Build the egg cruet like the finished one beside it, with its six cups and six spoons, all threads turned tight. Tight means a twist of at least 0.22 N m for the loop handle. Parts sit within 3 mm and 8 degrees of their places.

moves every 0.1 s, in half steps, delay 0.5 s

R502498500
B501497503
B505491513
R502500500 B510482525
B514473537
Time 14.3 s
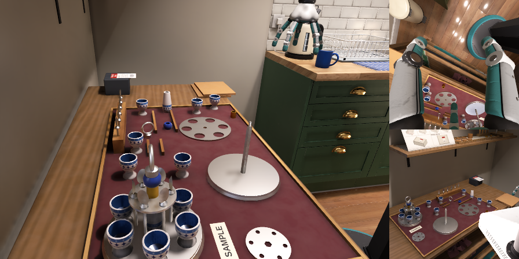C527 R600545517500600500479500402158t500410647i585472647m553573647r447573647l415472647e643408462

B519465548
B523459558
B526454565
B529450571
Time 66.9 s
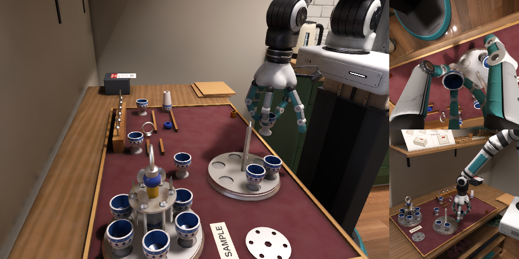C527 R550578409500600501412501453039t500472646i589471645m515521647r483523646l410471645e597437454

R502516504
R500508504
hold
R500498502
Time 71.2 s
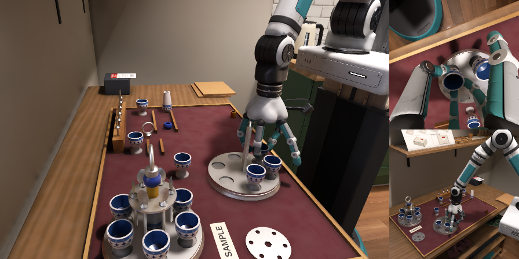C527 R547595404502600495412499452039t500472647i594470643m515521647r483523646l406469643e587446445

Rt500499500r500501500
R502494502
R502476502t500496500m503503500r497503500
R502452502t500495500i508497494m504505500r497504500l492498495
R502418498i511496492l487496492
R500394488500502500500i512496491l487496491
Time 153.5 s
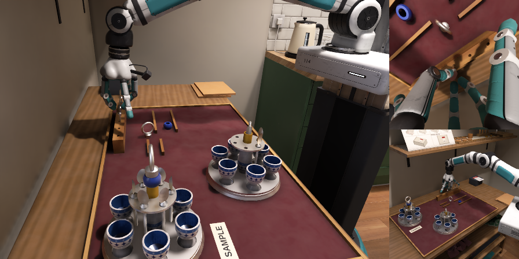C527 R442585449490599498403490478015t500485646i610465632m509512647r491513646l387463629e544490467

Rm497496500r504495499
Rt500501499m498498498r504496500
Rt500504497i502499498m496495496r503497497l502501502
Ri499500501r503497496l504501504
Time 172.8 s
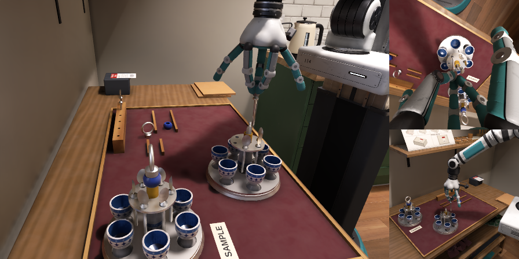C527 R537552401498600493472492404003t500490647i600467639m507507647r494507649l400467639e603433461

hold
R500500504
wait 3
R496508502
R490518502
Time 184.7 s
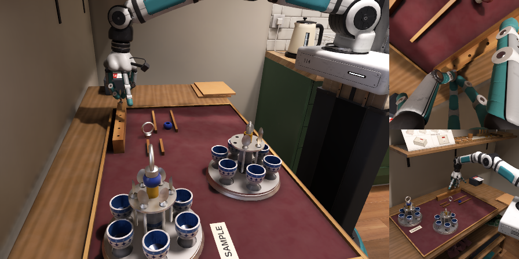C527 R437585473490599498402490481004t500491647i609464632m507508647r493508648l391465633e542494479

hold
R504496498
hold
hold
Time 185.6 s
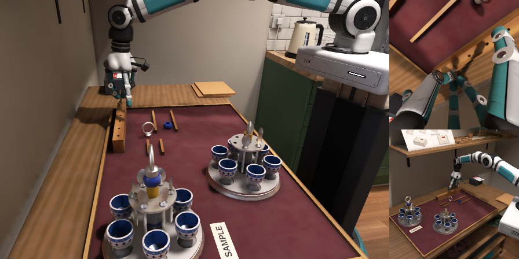C527 R437585473490599498402490481004t500491647i601467638m506508647r493508648l398467638e542494479

R538450481502478500500
R567484468504466498500
R587508454506452498500
R599520446506440498500
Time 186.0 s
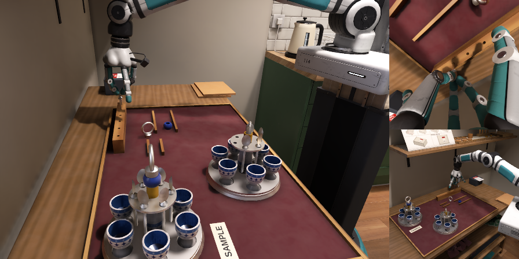C527 R437578473490599498403490479004t500491647i601467638m506508647r493508648l398467638e543489479

R607524439506430496500t500505498m496495497r503498498
R612520435506422496500t500505497i500500501m495495496
R610504431506414496500i499501501l496499497
R606482426506410494500r503497498
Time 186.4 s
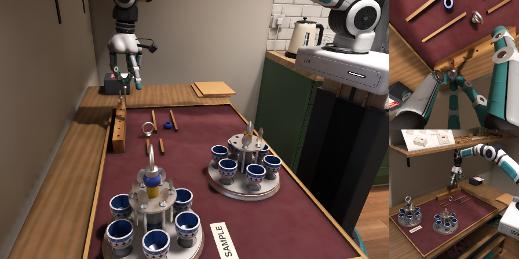C527 R447571468491600498409491460004t500491647i601467638m506508647r493508648l398467638e551472476

R596456426506406494500
R584434428504404494500m496495497r504496497l498499498
R574418430502404492500
R566410430502402492500
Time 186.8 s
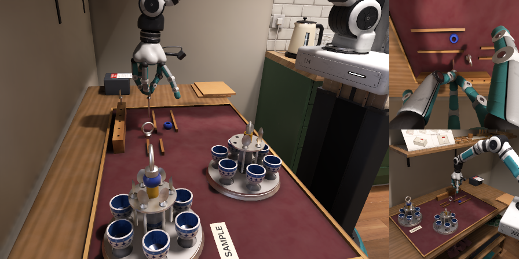C527 R471575454493600499444495417004t500491647i602467638m506508647r493508648l398467638e562457470

R560406427502404494500
R558406425500406494500
R560412423500406492500
R564420419498410492500
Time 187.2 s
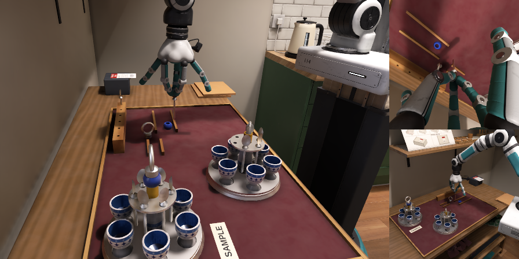C527 R491565438497600500512500401004t500491646i600468639m506508647r493508648l397467638e576446465

R568434414496416494500
R572450408496420494500
R570482414498430494500
R560516425496442496500
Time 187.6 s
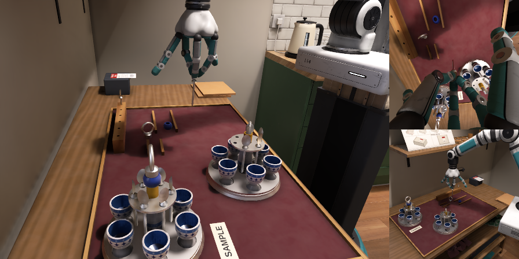C527 R504545421501600501575500434004t500491646i600468639m506508647r493508647l399467639e588439462

R539544451496456496500
R521556478498470496500
R508552494498482498500
R502538500
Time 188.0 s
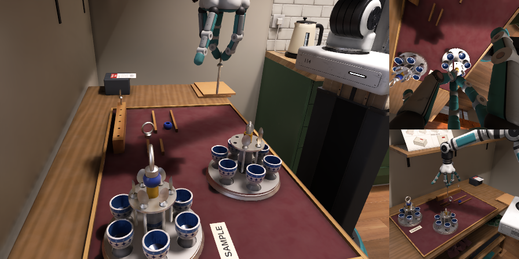C527 R520532402505600502600495492004t500491646i600468639m506508647r493508647l399467639e595437457

R502528504
R500526504
R500524504t500504498i501499500m496495497r504497498l495498496
R500520504
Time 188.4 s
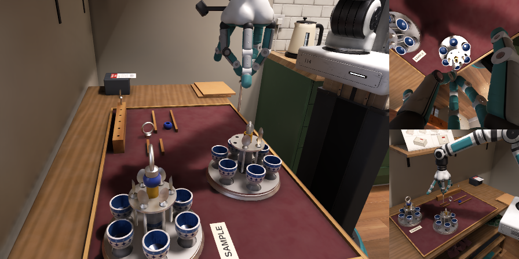C527 R527542392507600503597493522004t500491646i600468639m506508647r493508647l399467639e593440452

R502516504
R502512502
R502508502
hold
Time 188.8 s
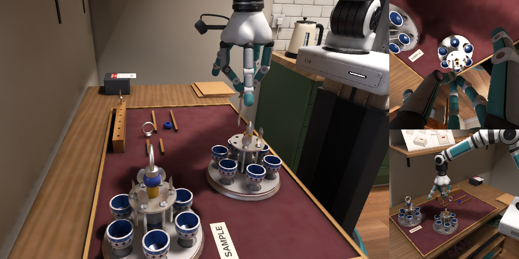C527 R527549392507600502597493524004t500491646i600468639m506508647r493508647l399467639e591441451

hold
hold
hold
hold
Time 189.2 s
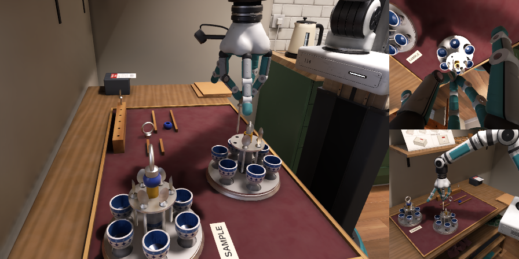C527 R527553392507600502597493523004t500491647i601467639m506507647r493508648l396466637e591442450

R498498504
hold
R500498504
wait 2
R500508502
R500518500
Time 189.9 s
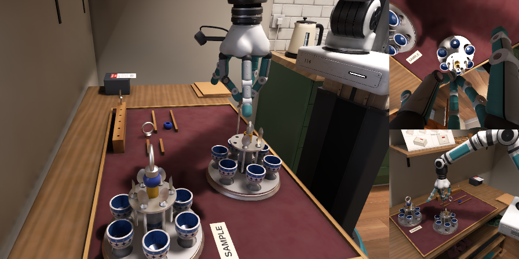C527 R527553392507600502597493523004t500491647i601467639m506507647r493508648l396466637e590442450

R500520500
R500518500
R502516502
R502512504
R502506504
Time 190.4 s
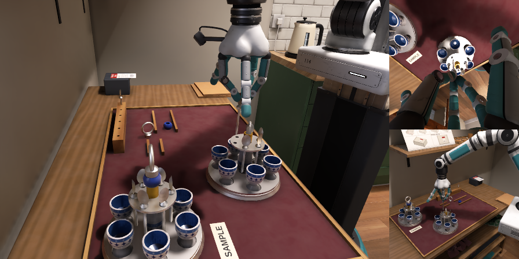C527 R527555392507600502597493523004t500491647i601467639m506507647r493508648l396466637e590443449

hold
hold
hold
R500516504498504500500
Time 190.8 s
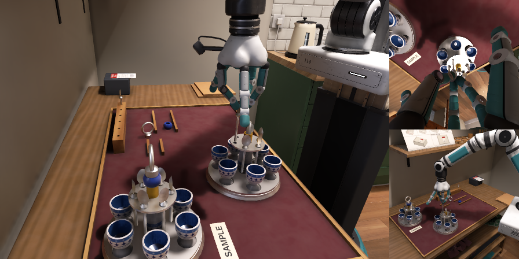C527 R527559392507600502597493523004t500491647i601467639m506507647r493508648l396466637e588444448

R500534504498510500500
R502544504498516502500
R502544502498516502500
R502544502
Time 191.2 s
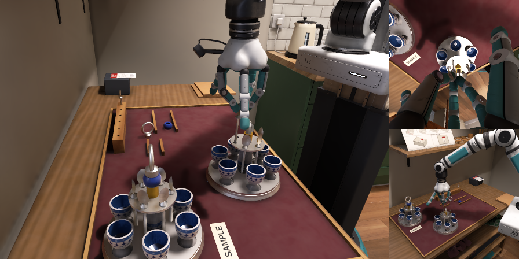C527 R527560392507600502597493523004t500491647i601467639m506507647r493508648l396466637e588444448

R502540504500504500500
R502530504
R502516502
R502506502
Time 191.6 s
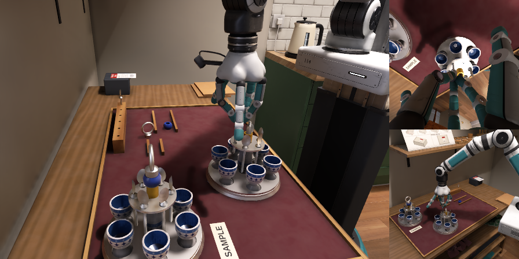C527 R527569392506600500599494514004t500491647i601467639m506507647r493508648l396466637e586446446

hold
hold
Rt500503499m498496498r503498498
R500500502t500501499m499499499r501499499l499500500
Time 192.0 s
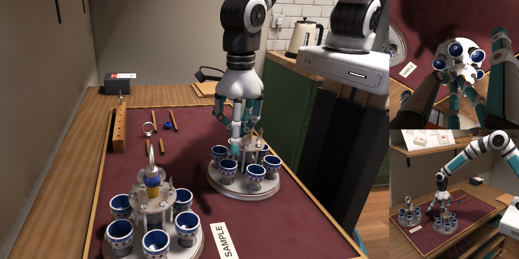C527 R527576392507600500599494512004t500491647i601467639m506507647r493508648l396466637e583449444

Rt500500499m500501500r499500500
Rt500499500m500501500r499501500
Rt500499500l500500501
R502494504t500499500m501501500r500501500l502500502
R502476504t500497500m502503500r499503500l501500501
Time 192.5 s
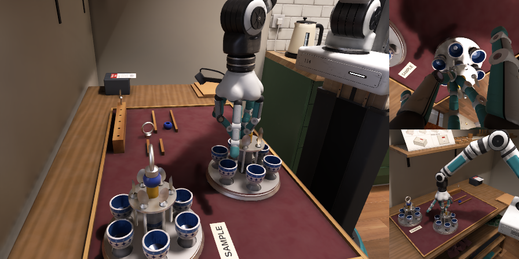C527 R527576392506600500599494512004t500491647i601467639m507507647r493508648l396466637e583449444

R502454506t500494500i504499497m503505499r497505499l497499498
R501440524500506502500t500495500i508498494r498504499l494498495
R501438548500516502500i509497493m501503500
R498460584502536502500i507498494m500501500r500501500l494498494
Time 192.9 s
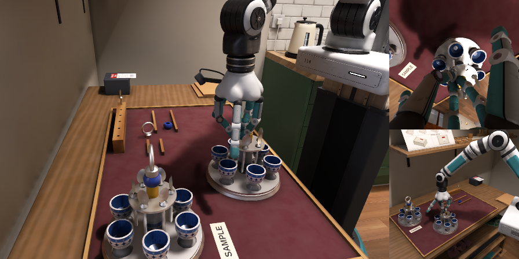C527 R527577392507600500599494512007t500489647i601467639m507508648r492509648l395466636e583449444

R493486612502554502500t500501500i504499496r501499500l496499496
R487506624502568504500i502499498l496499496
R483514626502576504500i504499496l496499496
R475518623502580504500i504499496l496499496
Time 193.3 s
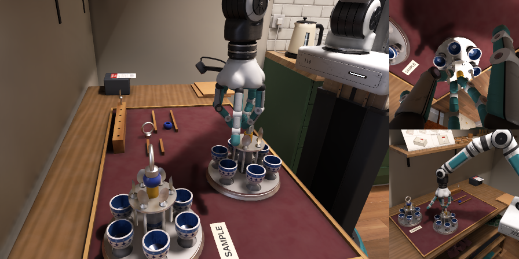C527 R527567395506600500599495509016t500484647i606466635m510513647r490513647l393465635e588443450

R465518621502584504500i503499497
R455514619502590504500i504499496
R447510617500594504500
R437506611498594506500
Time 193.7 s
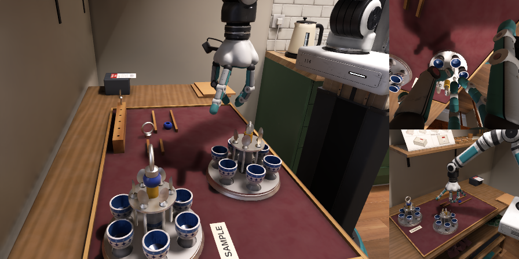C527 R525565419503600499594497465016t500485647i610464632m510513647r491513647l392465633e591437462

R430504604498594506500
R420500598498596504500l496499496
R412498592496596504500
R406496582494592504500
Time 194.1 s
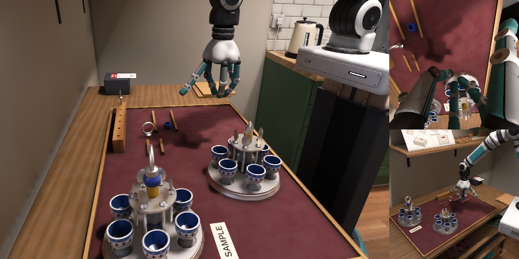C527 R516568445499600498553499415015t500485647i611464631m510513647r491512647l392465634e587437471

R400494574494590506500
R393492561494586506500l496499497
R387492549492580504500
R381492535492574504500l496499496
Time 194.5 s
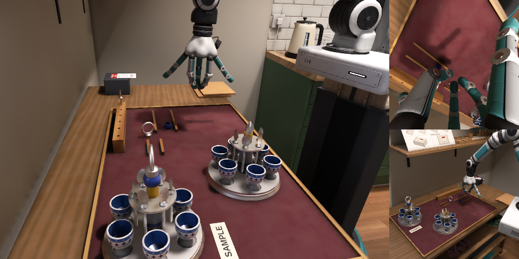C527 R502569465495600498492497400015t500485647i611464631m510513647r491512647l392465634e581440476

R381494523492568504500l497499497
R390500511494550504500
R400504504496534504500
R412512498498522504500
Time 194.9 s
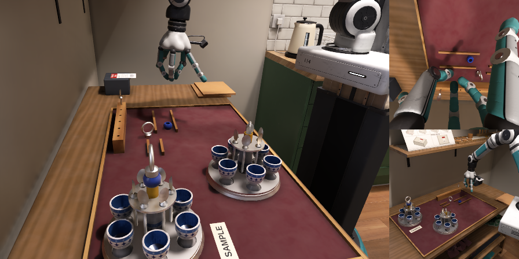C527 R476568482490599497425491434015t500485647i611464631m510513647r491512647l391465633e566452484

R426526494
R438536493500502502500
R462536493
R486532498
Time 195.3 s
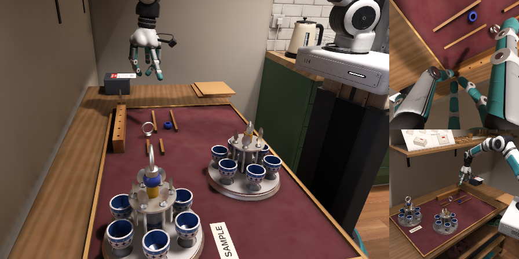C527 R450568486488599497404487473015t500485647i611464631m510513647r491512647l387464629e551470485

R500526500
R504524500
R502522498
R502520498
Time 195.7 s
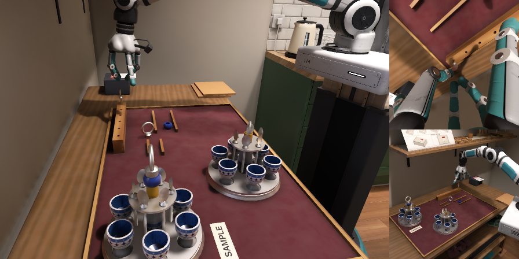C527 R435575485487599497403487481015t500485647i611464631m510513647r491512647l387464629e542492484

R502516500
R502512500
hold
hold
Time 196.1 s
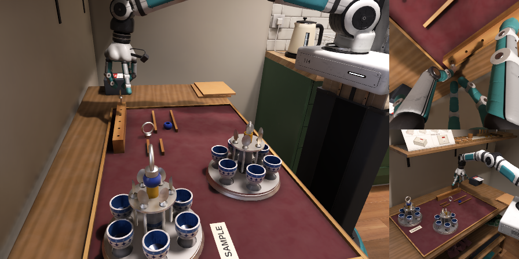C527 R434581485487599497403486480015t500485647i611464631m510513647r491512647l387464629e541495484

hold
R504498500
hold
Rt500501500i502499498m499499500r501499500
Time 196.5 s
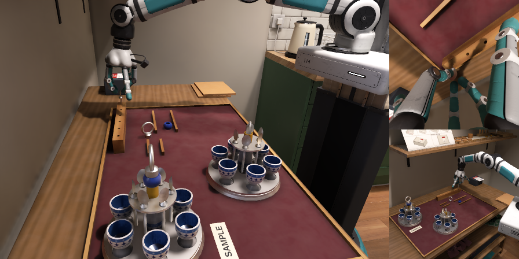C527 R434585485487599497403486480015t500485647i611464631m510513647r491512647l387464629e541496484

R504498500t500502499i501499499m499498499r501498499l501500501
R506498500t500504498i499500501m498497498r502497498l505501504
Rt500502500i501499498m498498500r502498500l500499500
Rt500503501m498497501r502497501l499499499
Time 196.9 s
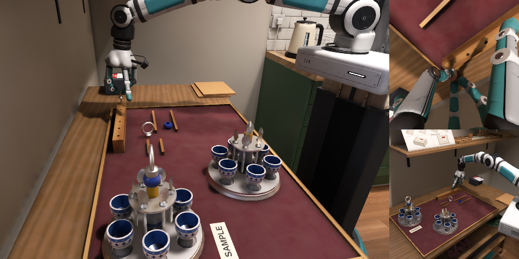C527 R434585485486599497403486480015t500485647i611464631m510513647r491512647l387464629e541496484

Rt500503501m498498501r502497501
Rt500504500m497496500r503496500
Rt500505500m496495500r505494502
Rt500500499m495494501r503497501
Rt500503498i504499497m497497497r504496495
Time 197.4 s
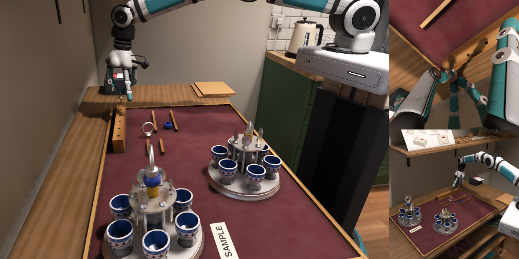C527 R434585485486599497403486480009t500488646i610464632m508511646r493510646l389463630e541495484

Rt500504497i501500499m497497495r504496493l503501503
Ri499501501l505502504
Ri497501503l505502505
Ri495502504r504497497l504502503
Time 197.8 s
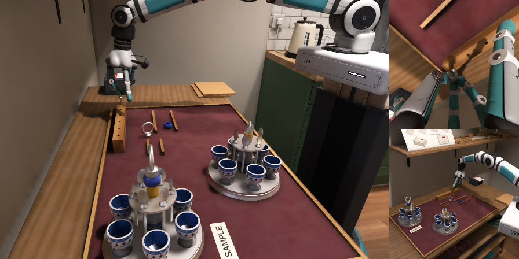C527 R434585485486599497403486480005t500491648i608464633m507509649r493508651l387463629e541495484

Rt500503499i497501502r503497498l505502504
hold
Rl504501503
R504496498r504496497
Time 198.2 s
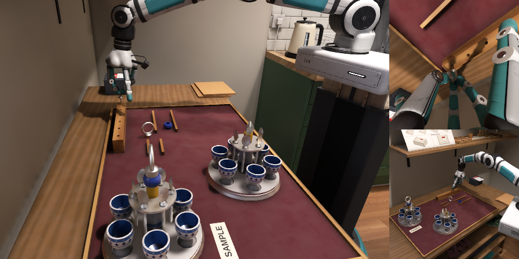C527 R434585485486599497403486480003t500491646i609464632m507508647r493507647l390464632e541495484

R504496496
hold
hold
Rt500503498i505498496r504497498
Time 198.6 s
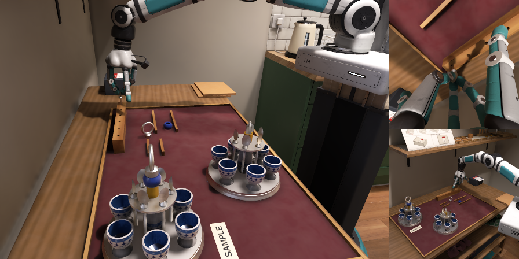C527 R434585485486599497403486480004t500491647i602467639m507508647r493508648l396466637e541495484

hold
R504488500
R504466500
R504444500
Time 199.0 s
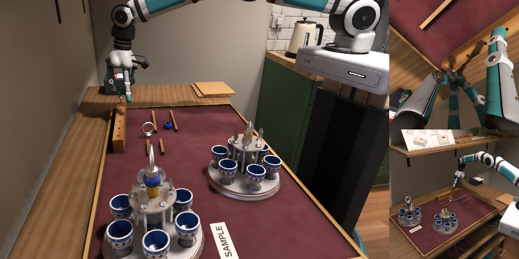C527 R434585484486599497403486480004t500491647i601467639m507508647r493508647l398467638e541495484

R508428498500498500500
R522432495500492500500
R548456489502484498500
R570478484504478498500
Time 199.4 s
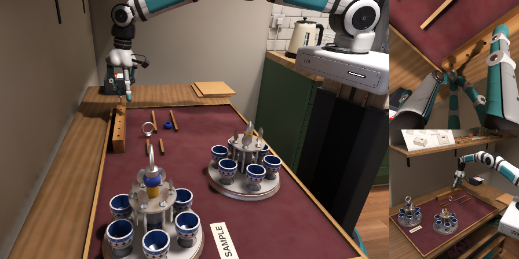C527 R434582484486599497403486480004t500491646i604466637m507508647r493508648l398467638e542493484

R587488474504470498500
R603494466504462498500
R611496457504454496500
R615492447504446494500
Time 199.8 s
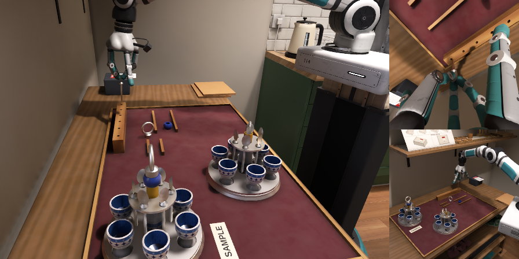C527 R440570483487599497404487474004t500491646i604466637m507508647r493508648l398467638e546480484

R612486435504442494500
R606480426504440496500t500504498l501500501
R598472418504436496500i502500499
R590462414504434496500
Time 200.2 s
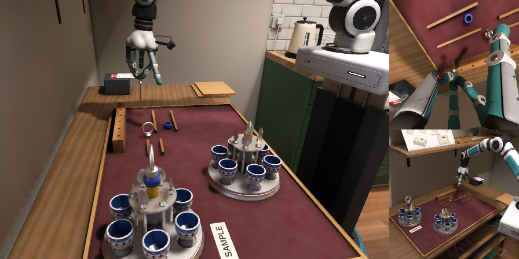C527 R461568476489599497415489448004t500491646i604466637m507508647r493508648l398467638e559460481

R582456410502434494500m497497498l499500499
R576454408502434494500
R572452406500434496500
R570448404500436496500i499500500l501500500
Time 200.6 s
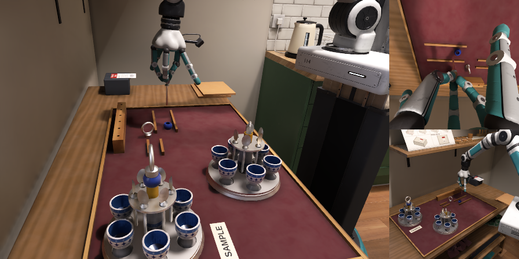C527 R484564460493600496447493415004t500491646i604466637m507508647r493508648l398467639e573446475

R568446404500438496500
R566446404498438496500i498500501l502501501
R564448403498442496500i495501503
R564448403496446496500
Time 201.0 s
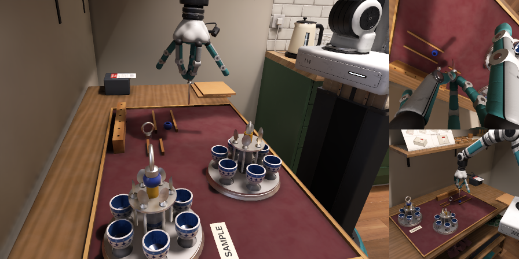C527 R501554440497600496495496400004t500491646i605466636m507508647r493508648l398467638e586438469

R564460409496454496500
R558482419496462498500
R543508441498472498500
R523530471498482498500
